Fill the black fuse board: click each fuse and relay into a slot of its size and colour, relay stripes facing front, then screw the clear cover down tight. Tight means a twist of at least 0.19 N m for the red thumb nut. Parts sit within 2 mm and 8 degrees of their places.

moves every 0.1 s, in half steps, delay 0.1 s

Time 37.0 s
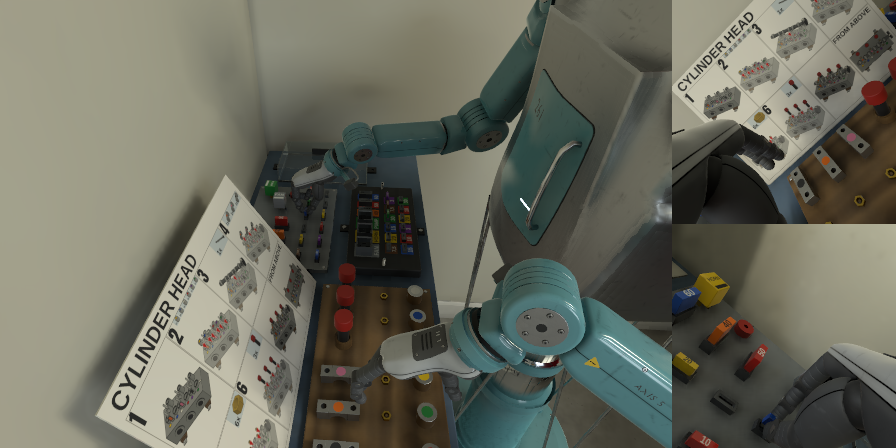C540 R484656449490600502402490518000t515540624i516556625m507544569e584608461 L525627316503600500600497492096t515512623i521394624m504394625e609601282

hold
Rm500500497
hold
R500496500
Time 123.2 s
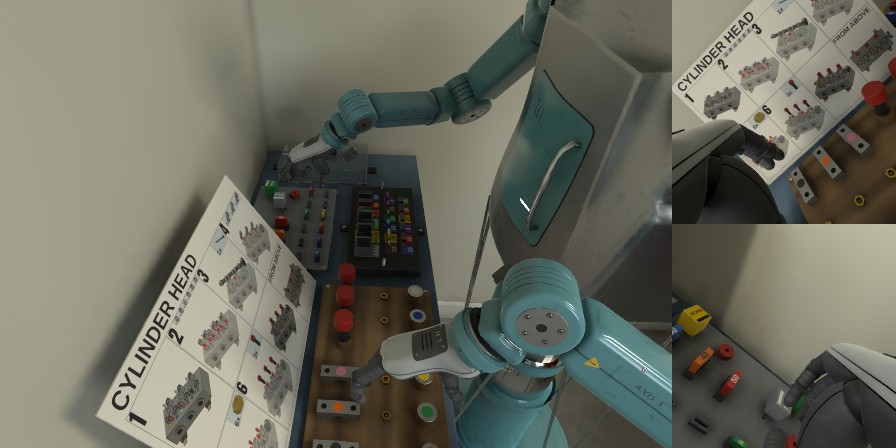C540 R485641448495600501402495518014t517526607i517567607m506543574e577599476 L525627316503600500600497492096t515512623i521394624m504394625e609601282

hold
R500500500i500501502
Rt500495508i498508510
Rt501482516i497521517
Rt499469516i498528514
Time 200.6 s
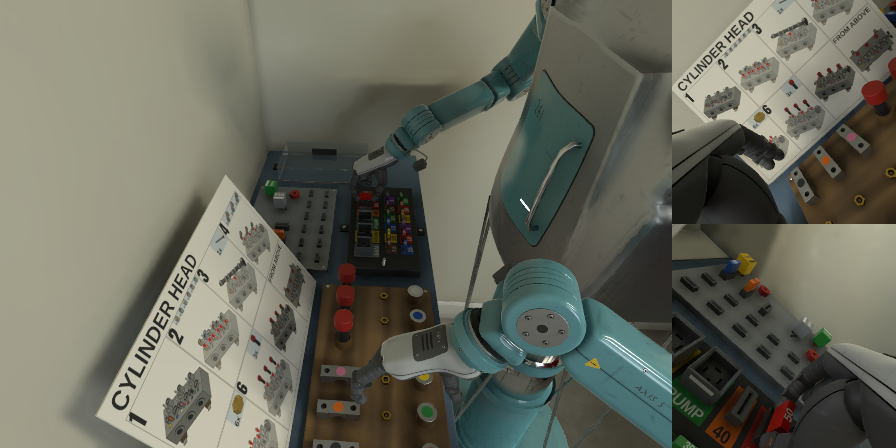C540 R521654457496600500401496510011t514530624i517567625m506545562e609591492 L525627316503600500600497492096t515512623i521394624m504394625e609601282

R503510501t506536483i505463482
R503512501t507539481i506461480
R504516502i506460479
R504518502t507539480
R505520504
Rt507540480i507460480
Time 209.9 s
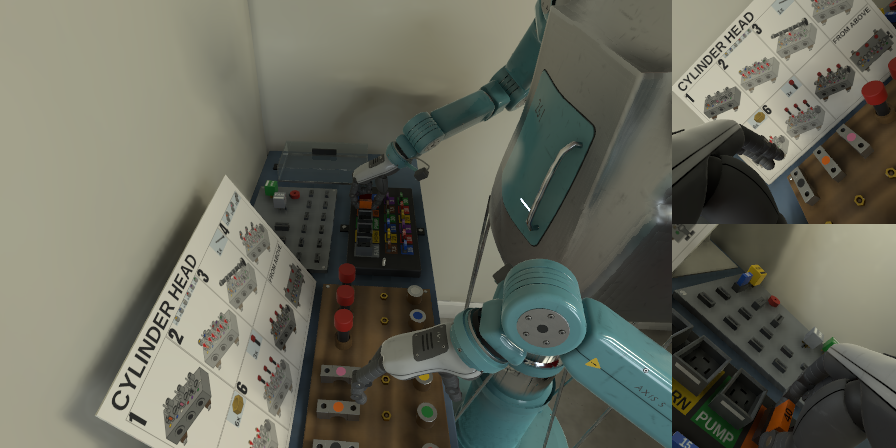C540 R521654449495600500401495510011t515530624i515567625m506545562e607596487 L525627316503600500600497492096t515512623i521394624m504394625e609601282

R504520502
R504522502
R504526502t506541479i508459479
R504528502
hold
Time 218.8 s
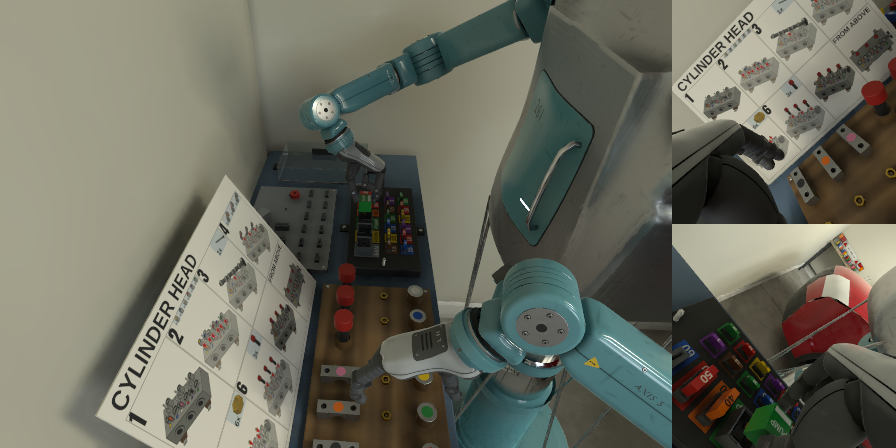C540 R519643439498598482600500492013t515527624i516565625m507545562e553579480 L525627316503600500600497492096t515512623i521394624m504394625e609601282

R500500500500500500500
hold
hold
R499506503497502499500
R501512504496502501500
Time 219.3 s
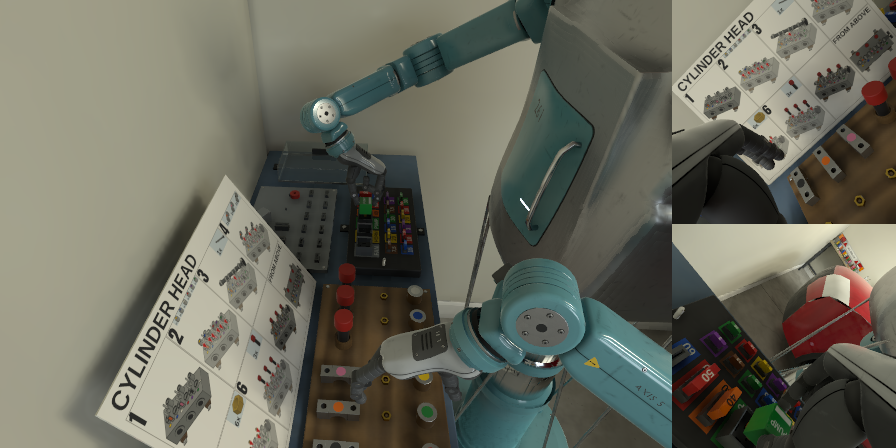C540 R520644439498598482600500492013t515527624i516565625m507545562e553579480 L525627316503600500600497492096t515512623i521394624m504394625e609601282

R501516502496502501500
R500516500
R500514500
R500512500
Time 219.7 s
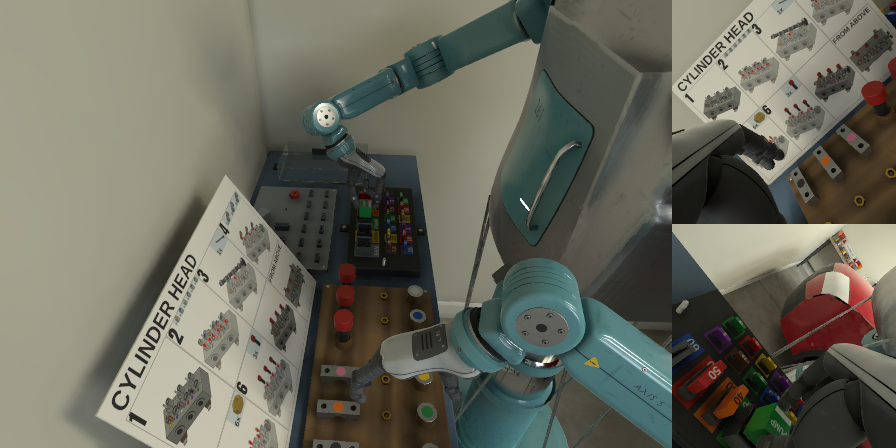C540 R520646439498598480600500491013t515527624i516565625m507545562e554580480 L525627316503600500600497492096t515512623i521394624m504394625e609601282

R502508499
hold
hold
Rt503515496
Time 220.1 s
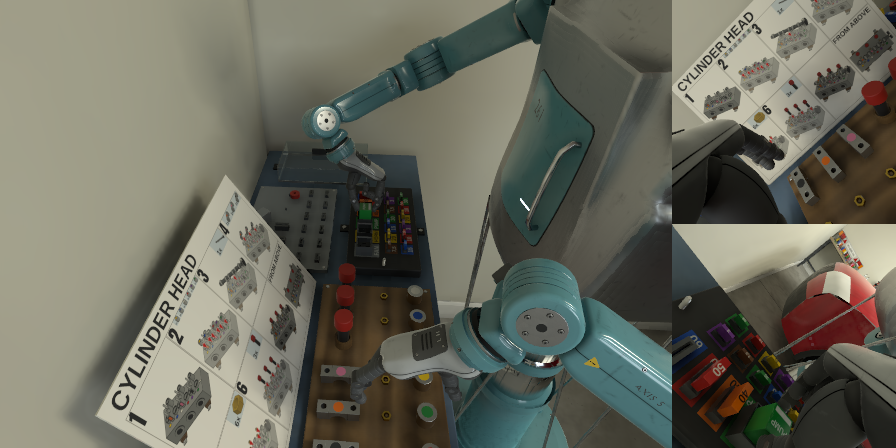C540 R520648439498598480600500491013t515527624i516564625m507545562e554581479 L525627316503600500600497492096t515512623i521394624m504394625e609601282

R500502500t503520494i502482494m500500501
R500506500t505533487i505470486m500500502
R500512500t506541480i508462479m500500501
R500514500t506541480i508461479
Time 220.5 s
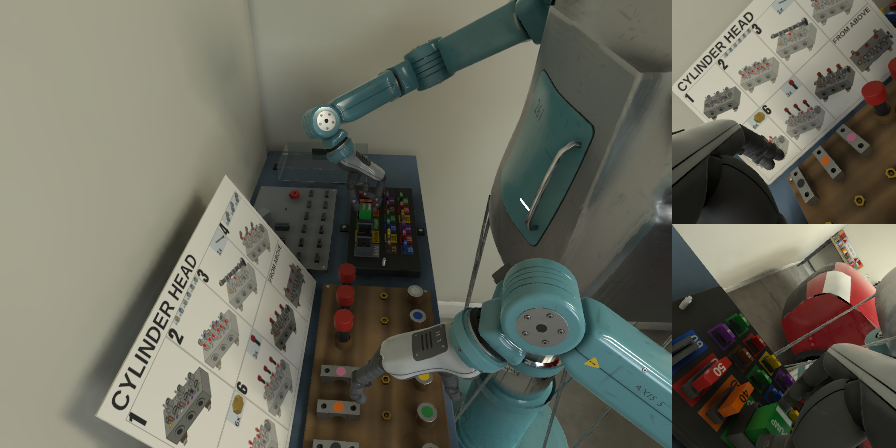C540 R520648439498598480600500491012t516528624i515564625m507545563e554581479 L525627316503600500600497492096t515512623i521394624m504394625e609601282

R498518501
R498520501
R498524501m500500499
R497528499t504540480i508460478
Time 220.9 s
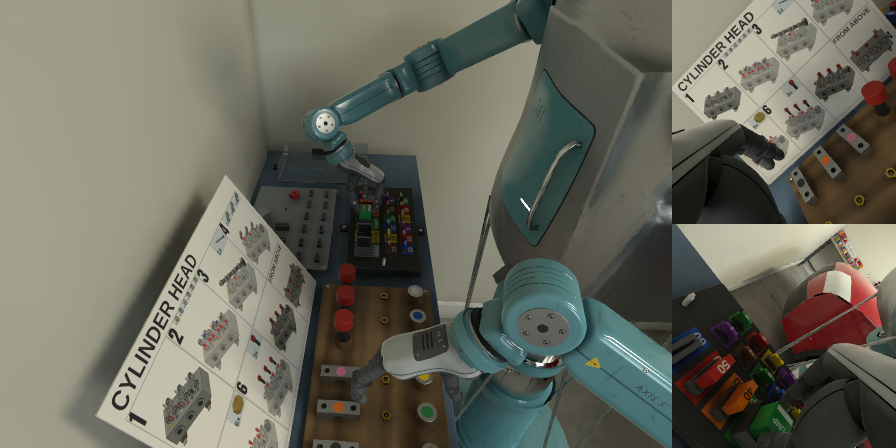C540 R519650439498598480600500491011t516529623i515565625m507545563e554581478 L525627316503600500600497492096t515512623i521394624m504394625e609601282

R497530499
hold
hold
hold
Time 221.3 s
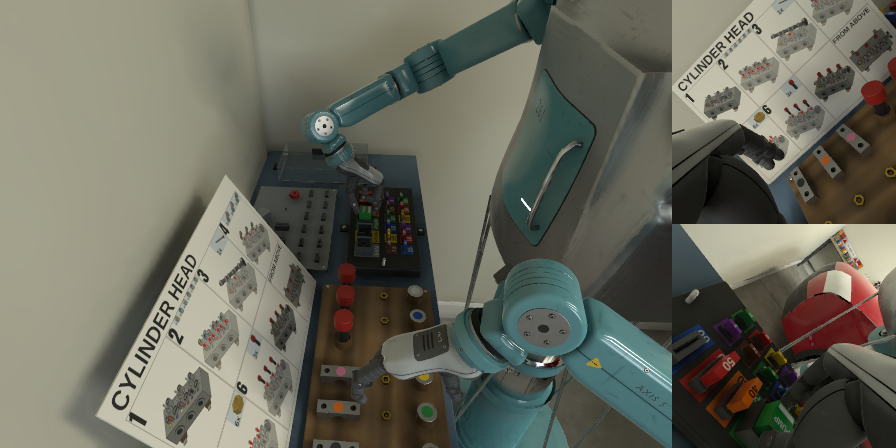C540 R519651440498598480600500491010t515531623i515566625m507545562e553581477 L525627316503600500600497492096t515512623i521394624m504394625e609601282

R499510498t502521493i504477492
R499498498t500499500i500499500
R499496498i500501500
R499494498t500499500i500501500
R499484498t500499500i500501500
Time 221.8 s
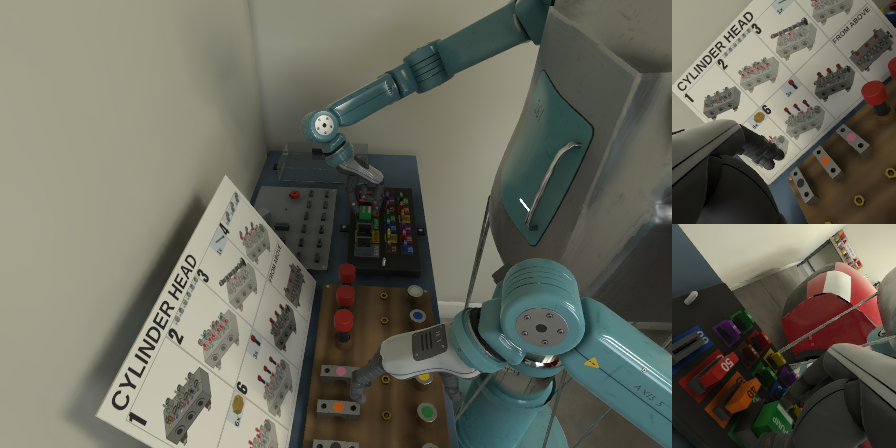C540 R519650439498598480600500491013t515528623i515568625m507545562e553581478 L525627316503600500600497492096t515512623i521394624m504394625e609601282

R497472499t500498500i500502500
R489464505500508500500t500492500i500506500m500499504
R480460509502520499500t500493501m500498507
R474472508502540496500i500502500m500498508
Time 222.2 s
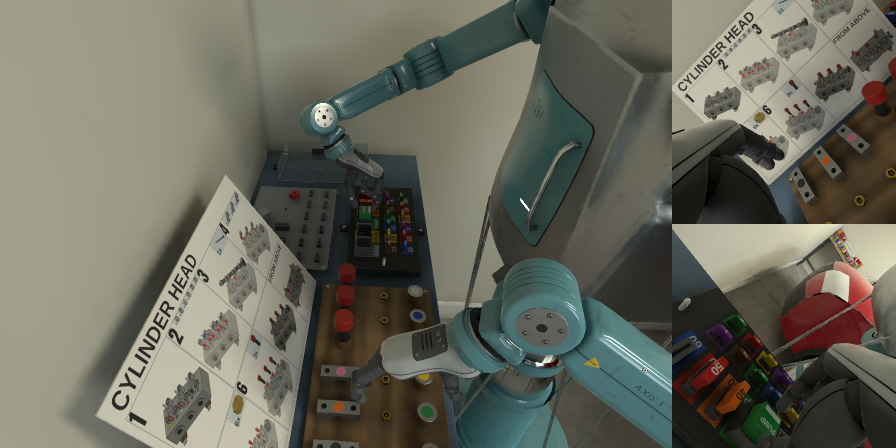C540 R517644440497598480599500486019t515524623i515572625m507544564e553579480 L525627316503600500600497492096t515512623i521394624m504394625e609601281

R474488508502560496500m500499507
R469498512502570496500m500501505
R463498513502572496500e515496519
R460500513504572495500
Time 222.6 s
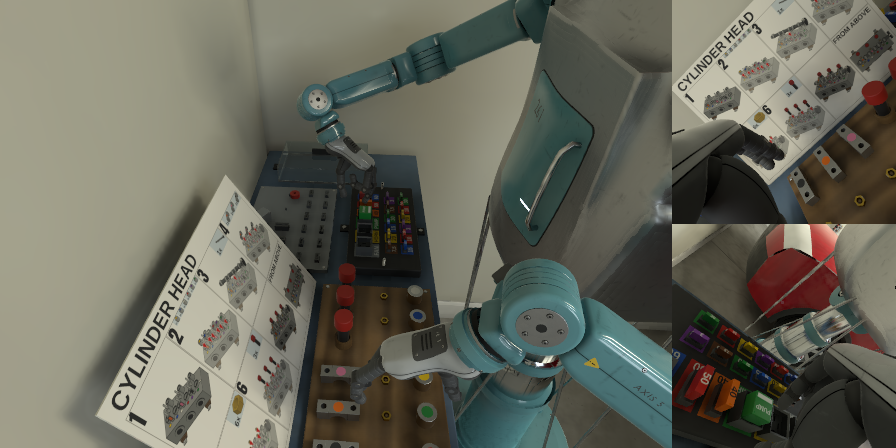C540 R511641442492598484584498445023t515520624i515573625m507543573e556579483 L525627316503600500600497492096t515512623i521394624m504394625e609601282

R459500514505572497500
R457500512503572498500
R459500514503572498500m499500501
R459500514502572496500
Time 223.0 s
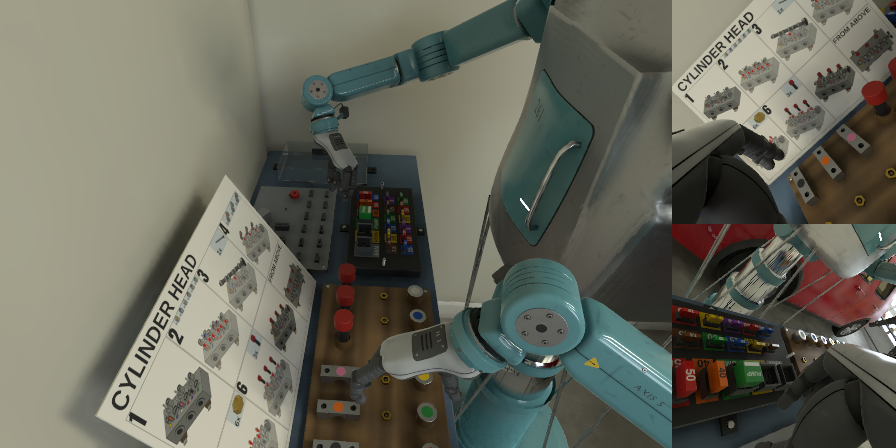C540 R503641445489599492550498413023t515520624i515573625m507544574e559579485 L525627316503600500600497492096t515512623i521394624m504394625e609601282

R459500511502572496500
R457500512502572496500
R459500514501572497500e519498516
R459500514499572498500
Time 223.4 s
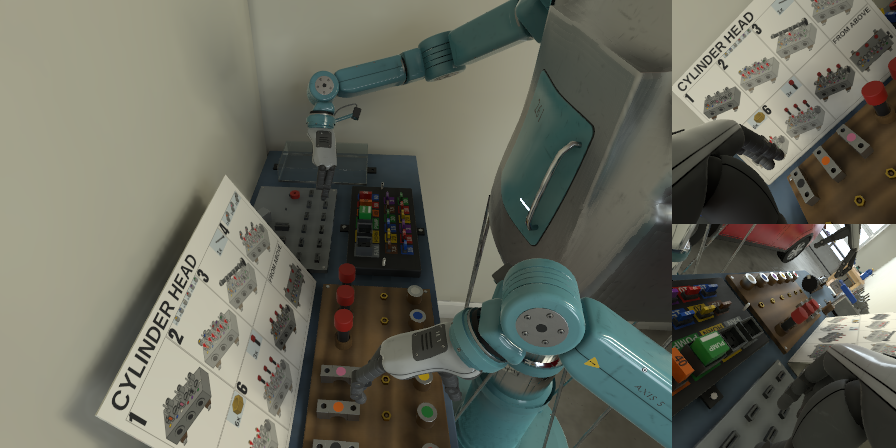C540 R493641448491600500492499400023t515520624i515573625m506544574e564579489 L525627316503600500600497492096t515512623i521394624m504394625e609601282

R459500514496572498500
R459500514495572496500
R457500515495572496500
R459500514496572498500
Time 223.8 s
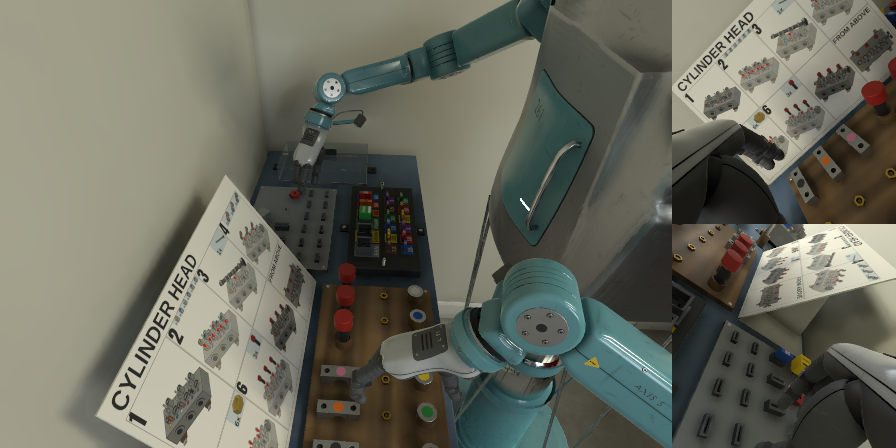C540 R485641451493600502448498415023t515520624i515573625m506544574e566580490 L525627316503600500600497492096t515512623i521394624m504394625e609601282

R459500514496574498500
R459500514495574496500
R459500514495572496500
R463502513498572497500
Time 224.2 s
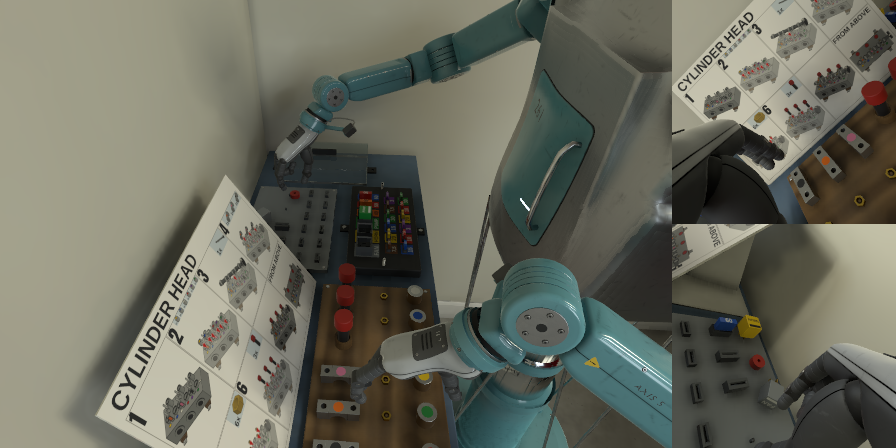C540 R475641455497600501409498460023t515520624i515573625m506544574e564582487 L525627316503600500600497492096t515512623i521394624m504394625e609601282

R468506510498570497500
R472512509499554498500
R474522508499534498500
R485524506500516500500
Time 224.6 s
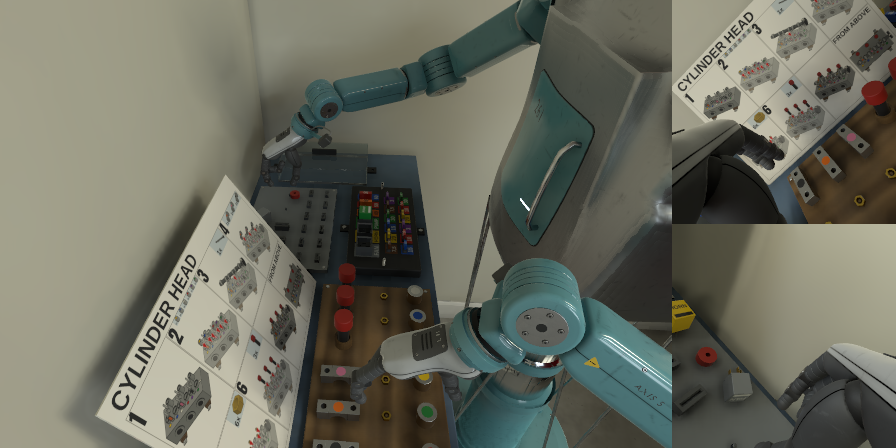C540 R468643457500600500400500502023t515520624i515573625m506544574e560587479 L525627316503600500600497492096t515512623i521394624m504394625e609601282

R494522502
R500514500
R500506500500500500500
hold
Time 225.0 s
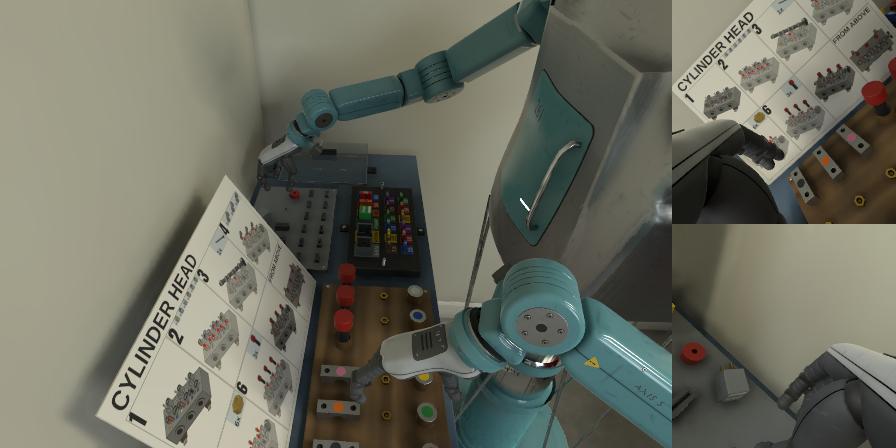C540 R467647457500600500400500507023t515520624i515573625m506544574e560588478 L525627316503600500600497492096t515512623i521394624m504394625e609601282

hold
R499500498496502501500t500502500i500498500
R498500497492506503500t500509499i501491499m500500499
R497500495489512505500t500502500i500498500m501500500
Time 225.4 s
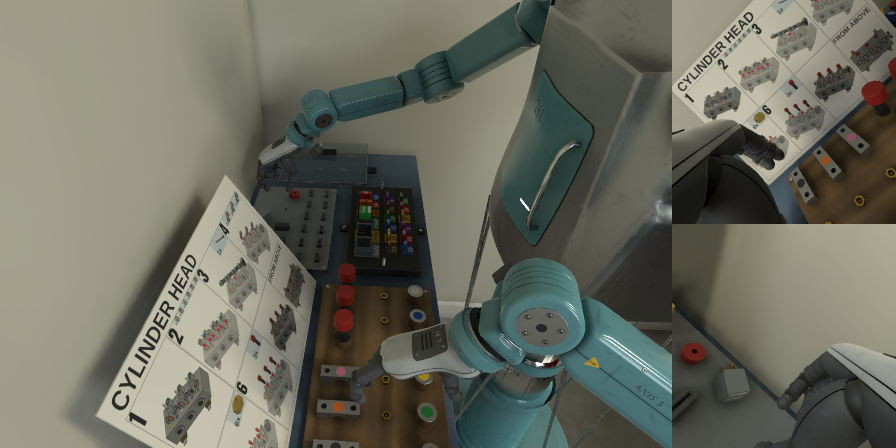C540 R467647457499600498400500508022t515521624i515572625m506544574e560588477 L525627316503600500600497492096t515512623i521394624m504394625e609601282

R495500493483514507500t500510498i501489498m500500499
R494502492478518510500t500497500i500503500m500500501
R492502491475522513500
R492504488474522511500i499506501
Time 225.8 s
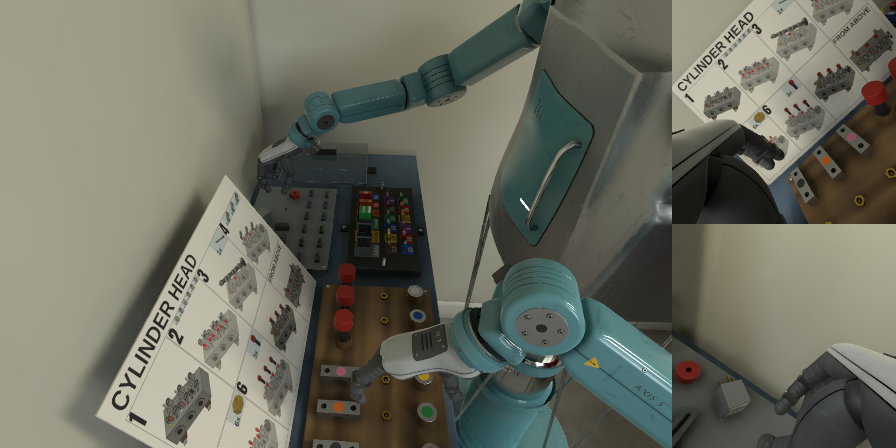C540 R465647455492599485402495520013t515527623i516567625m506544574e563591476 L525627316503600500600497492096t515512623i521394624m504394625e609601282

R492504488474522511500
R493504490474522511500
R493504490474524511500
R493504490475524513500
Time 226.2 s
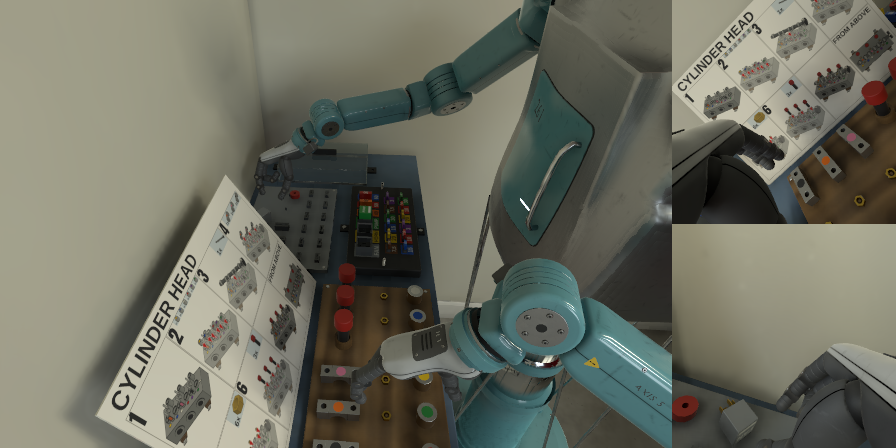C540 R463648453482594470407494535019t515523624i515571625m506544575e565594474 L525627316503600500600497492096t515512623i521394624m504394625e609601282

R493504490475524513500
R493504490473522514500
R494506492472522512500
R497506492474522511500
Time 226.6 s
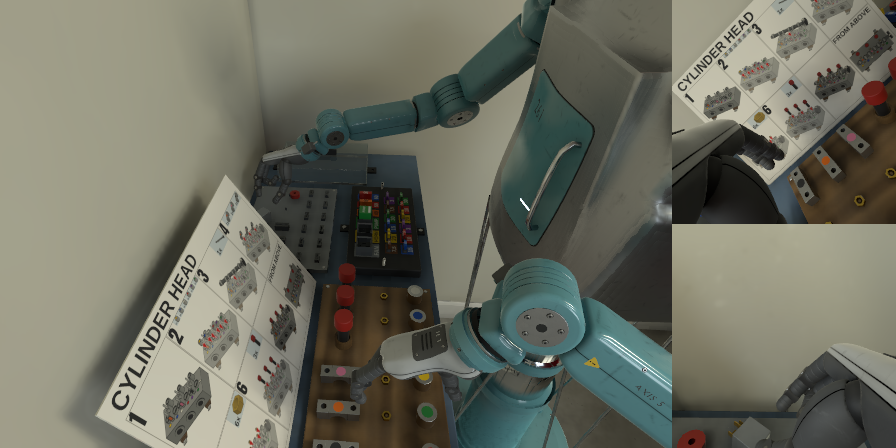C540 R461648450466583455416494554019t515523624i515571625m506544575e570600468 L525627316503600500600497492096t515512623i521394624m504394625e609601282

R497508492476522511500
R495514489482518510500
R493520486487512506500
R494524492
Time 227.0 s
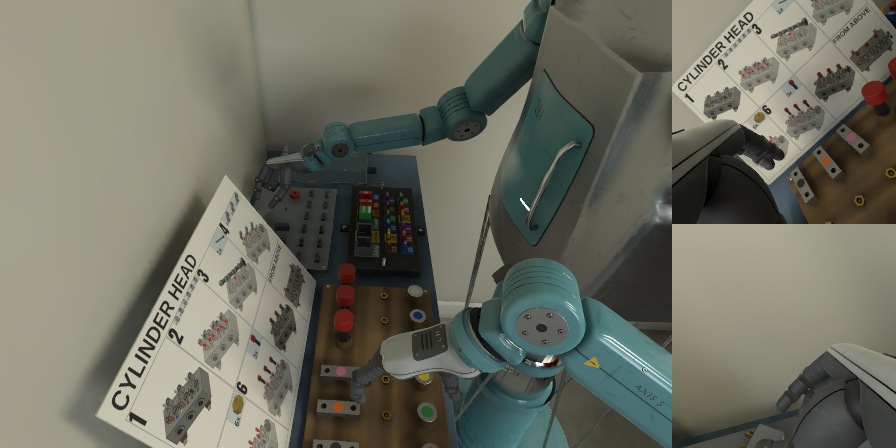C540 R460650447454572448425498566019t515523624i515571625m506544575e572604461 L525627316503600500600497492096t515512623i521394624m504394625e609601282

R496522498
R500512500500500500500
hold
R500500500
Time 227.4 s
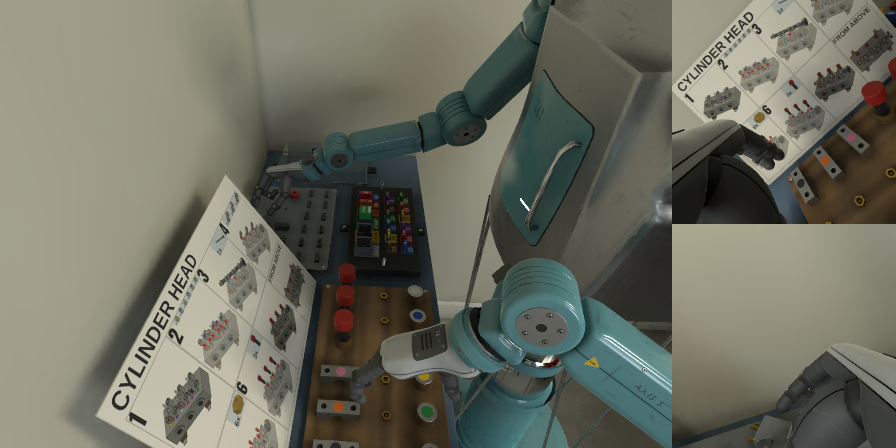C540 R459653447452571448425499567019t515523624i515571625m506544575e571604460 L525627316503600500600497492096t515512623i521394624m504394625e609601282

hold
R500502500
R500506500
R500510500
R499510498
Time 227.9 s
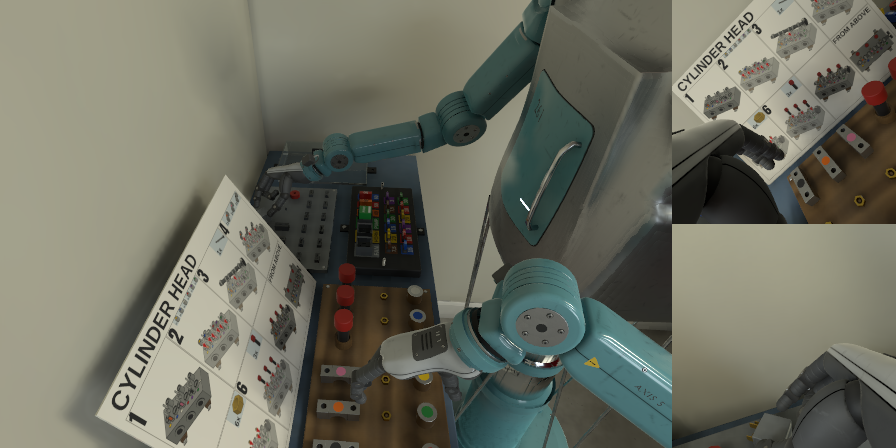C540 R459655447452571448426499567019t515523624i515571625m506544575e570603459 L525627316503600500600497492096t515512623i521394624m504394625e609601282

R500510500
R500510500
R500510500
R500512500
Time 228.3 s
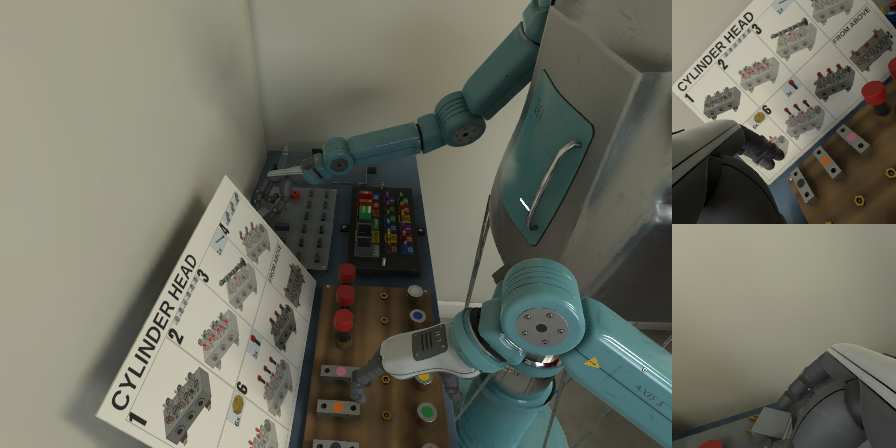C540 R459656446452571448425499567019t515523624i515571625m506544575e570603459 L525627316503600500600497492096t515512623i521394624m504394625e609601282

R500512500
R500510500
R500508500
hold
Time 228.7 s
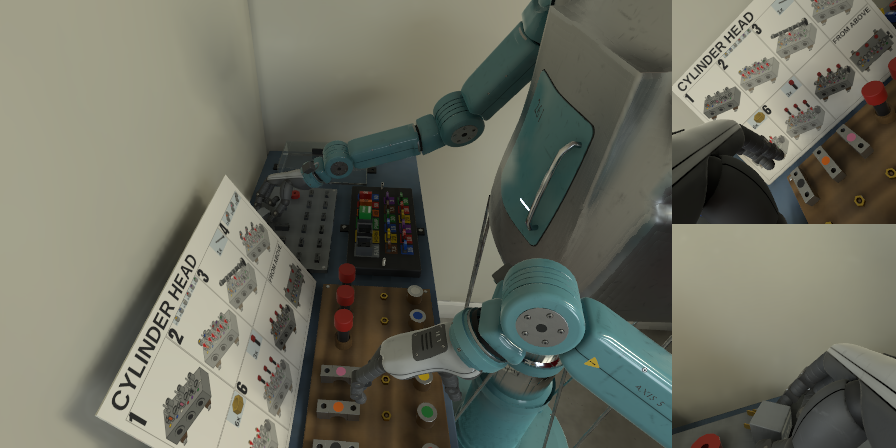C540 R459659447452571448425499567019t515523624i515571625m506544575e569603458 L525627316503600500600497492096t515512623i521394624m504394625e609601282

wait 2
Rt500504500i500495500
hold
Rt500504500i500495500
Rt500503501i500494500
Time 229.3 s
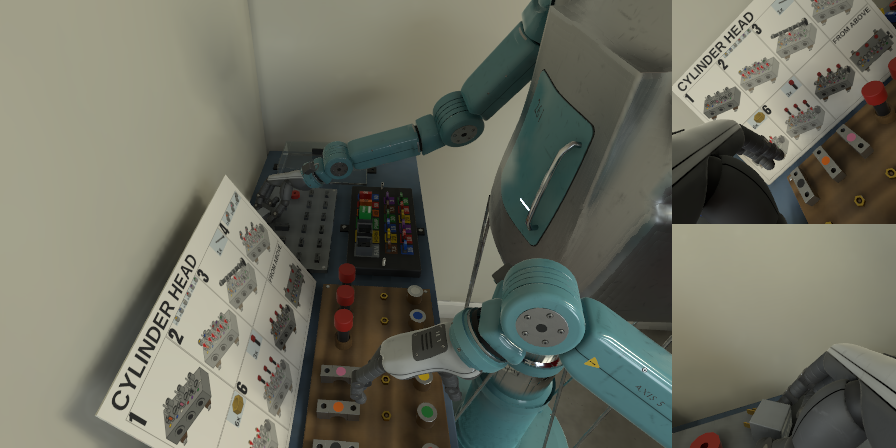C540 R459659447452571448425499567015t515526624i515568626m506544575e569603458 L525627316503600500600497492096t515512623i521394624m504394625e609601282

Rt500501500i500497499
Rt501510498i502489497m500500498
Rt502519494i503481493m500500497
Rt502523492i503478492
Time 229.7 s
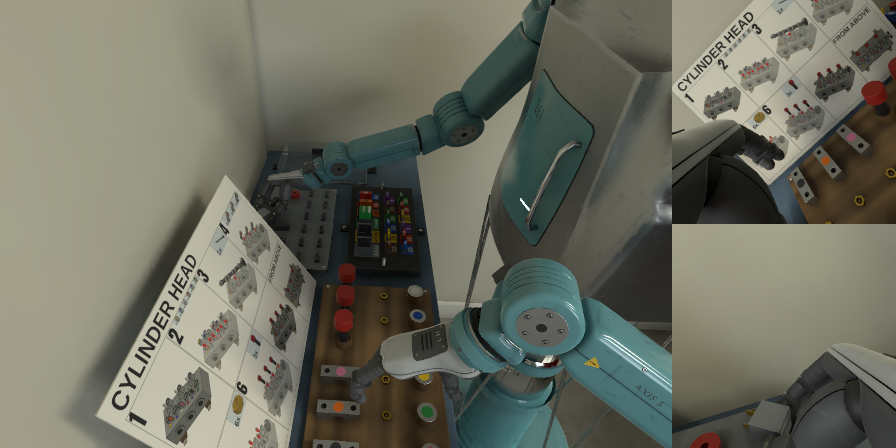C540 R459659446452571448425499567013t515526624i516565625m506544574e569603458 L525627316503600500600497492096t515512623i521394624m504394625e609601282

Rm500500497
Rt502523492i504478492m500500497
R500498500t502522493m500500497
R500492500m500500497
